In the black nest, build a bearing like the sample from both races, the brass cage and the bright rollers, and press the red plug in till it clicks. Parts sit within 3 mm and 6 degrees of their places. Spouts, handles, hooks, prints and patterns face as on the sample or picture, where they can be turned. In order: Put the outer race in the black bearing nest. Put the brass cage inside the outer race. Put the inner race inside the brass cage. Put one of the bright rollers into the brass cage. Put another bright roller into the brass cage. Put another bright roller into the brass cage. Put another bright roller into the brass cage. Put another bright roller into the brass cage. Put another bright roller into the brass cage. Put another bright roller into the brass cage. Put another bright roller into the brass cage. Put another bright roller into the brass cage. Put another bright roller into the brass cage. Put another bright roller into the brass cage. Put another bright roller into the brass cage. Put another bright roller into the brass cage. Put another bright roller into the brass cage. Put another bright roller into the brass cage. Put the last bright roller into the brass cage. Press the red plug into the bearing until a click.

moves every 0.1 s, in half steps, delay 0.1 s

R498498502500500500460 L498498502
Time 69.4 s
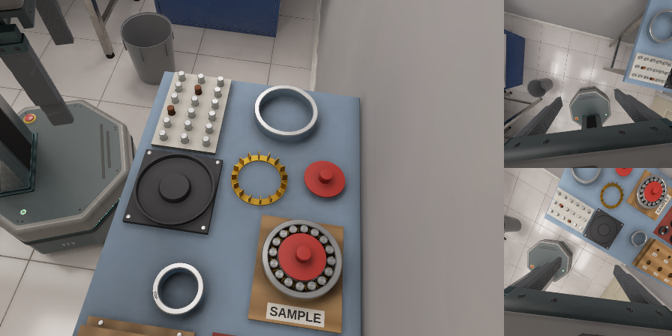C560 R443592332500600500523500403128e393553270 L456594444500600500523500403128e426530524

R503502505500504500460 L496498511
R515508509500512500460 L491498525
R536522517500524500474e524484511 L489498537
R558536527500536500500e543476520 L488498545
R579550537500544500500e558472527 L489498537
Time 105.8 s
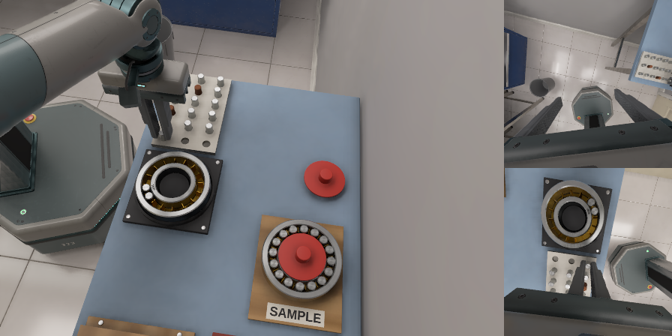C560 R464648350500600500401500513013e417560281 L454593452500600500523500403128e423530531

R498452487500500500500
R499436471
R501438441
R502450413
R502470389
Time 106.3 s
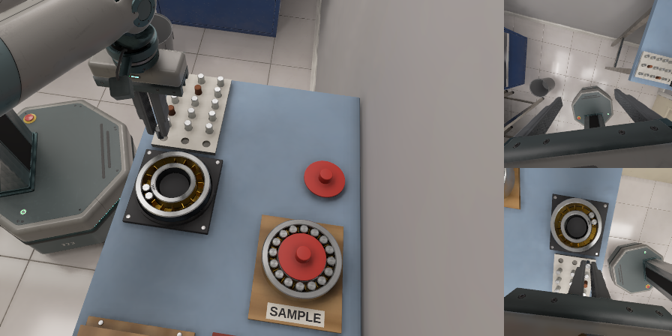C560 R464638344500600500401500513013e412559279 L454593452500600500523500403128e423530531

R504486377
R504500377
R503510385
R503514407
R502514433
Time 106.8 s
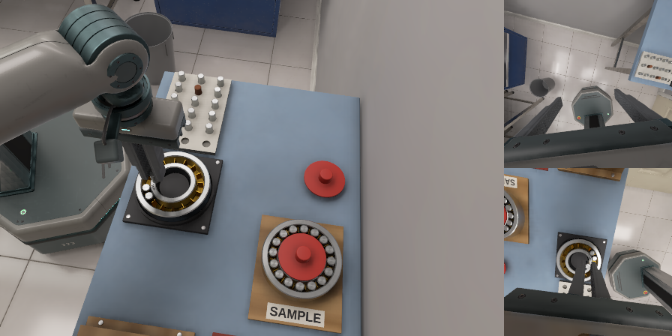C560 R465636321500600501401500513013e397563271 L454593452500600500523500403128e423530531

R501510464
hold
hold
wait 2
R496504501
R496510501
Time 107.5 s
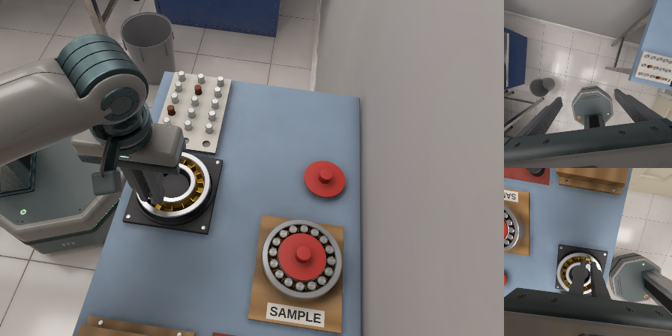C560 R466639313500600500401500513013e392564270 L454593452500600500523500403128e423530531

R498520502
R498524502
R498522502
R498518502
R500510502
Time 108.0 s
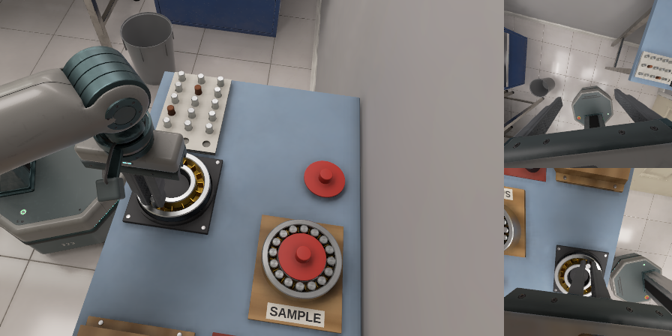C560 R466643313500600500401500513013e393565270 L454593452500600500523500403128e423530531

R498504502500500500510
R498500502500500500509
hold
hold
R498496502
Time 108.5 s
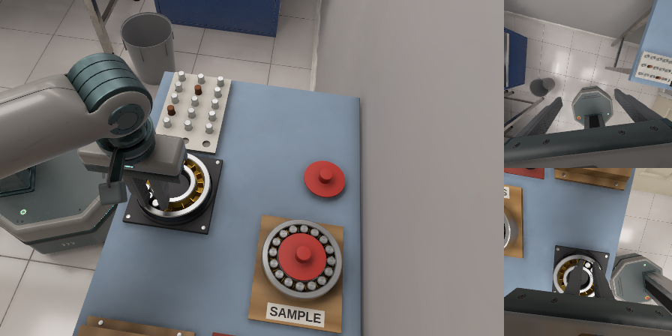C560 R466645313500600500401500513022e393565270 L454593452500600500523500403128e423530531

R499492506
R502484513
R512476533
R526470558e553480522
R541474589e585470536 Le500500498
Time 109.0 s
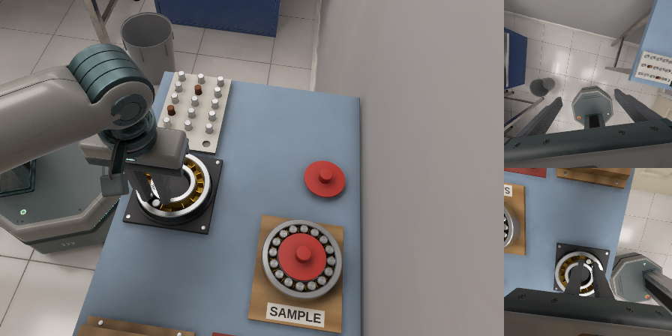C560 R466643314500600500401500514022e394564270 L454593452500600500523500403128e423530531

R551482611
R556490624
R556496626
R554508626
R550518617
